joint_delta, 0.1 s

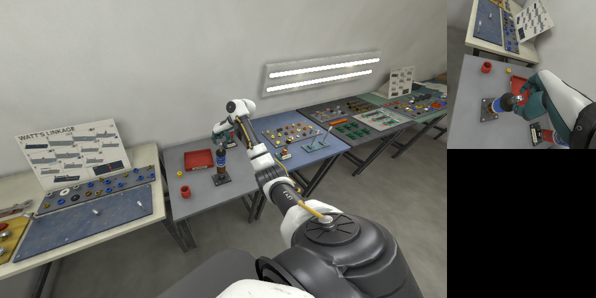R joints 40 28 82 54 -98 -42, 558 -343 306, -1 0 -100, 67 74 -1, 18, tips 16 24 124, 15 70 125, 7 44 67, -10 40 60, -21 40 53. Torso joints 438. Base. Head -32 43. Camera 63 -50 807, 62 -39 -68, -53 -85 0

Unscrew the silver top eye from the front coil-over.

R426473618333567772499t499500500i500500501m500500506r500500502l500499504 B500500500 E500500
